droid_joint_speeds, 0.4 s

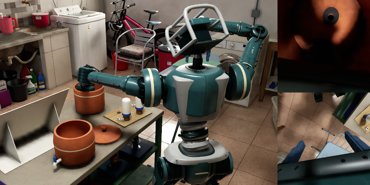R joints 135 37 -96 110 -49 98 -106, 332 -119 360, 0 0 -100, 0 100 0, 110. L joints 100 63 -120 67 -80 76 -42, 484 520 55, -5 5 -100, -69 -72 1, 33. Torso joints 415. Base. Camera -1153 465 865, 90 -15 -41, -16 -99 0

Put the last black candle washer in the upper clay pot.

[0.00, 0.00, 0.00, 0.00, 0.00, 0.00, 0.00, 0.00, -0.04, -0.02, 0.00, -0.03, 0.01, -0.03, -0.01, 0.56, 0.000, 0.000, 0.000, 0.000]
